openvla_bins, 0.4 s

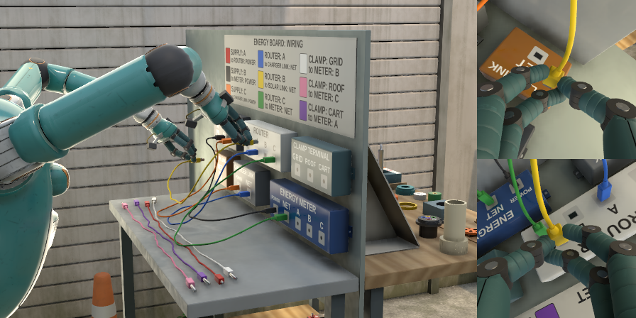R 15 -50 1627, 61 61 51, -10 -58 81, 0, tips 0 -10 145, 12 13 146, -12 -7 140. L -143 -7 2042, 69 67 27, -57 28 77, 0, tips 0 10 144, 12 -15 147, -12 4 142. Base. Camera 510, -1 -98 -19

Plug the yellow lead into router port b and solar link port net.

128 128 128 128 128 128 0 128 128 128 128 128 128 128 128 128 133 129 130 129 138 129 0 128 128 128 128 128 128 128 128 128 128 128 128
